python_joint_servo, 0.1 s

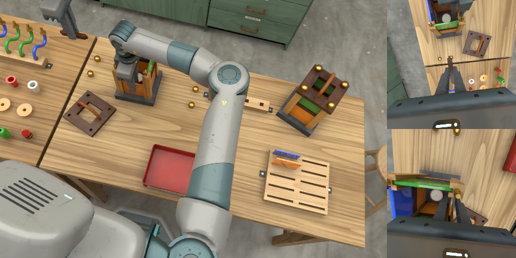R joints 91 5 -98 82 -88 82 -15, 615 75 96, 0 0 -100, -100 -3 0, 24. L joints 109 40 -104 87 105 -90 -43, 667 280 247, 0 0 -100, -100 -3 0, 13. Torso joints 699. Base. Camera 74 -196 1053, 41 2 -91, 22 -97 8
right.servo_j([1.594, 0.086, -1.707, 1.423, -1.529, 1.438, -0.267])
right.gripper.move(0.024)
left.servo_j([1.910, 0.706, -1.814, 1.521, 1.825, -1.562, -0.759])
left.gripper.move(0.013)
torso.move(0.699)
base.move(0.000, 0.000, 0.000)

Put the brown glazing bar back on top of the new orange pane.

right.servo_j([1.597, 0.086, -1.705, 1.423, -1.526, 1.441, -0.267])
left.gripper.move(0.000)
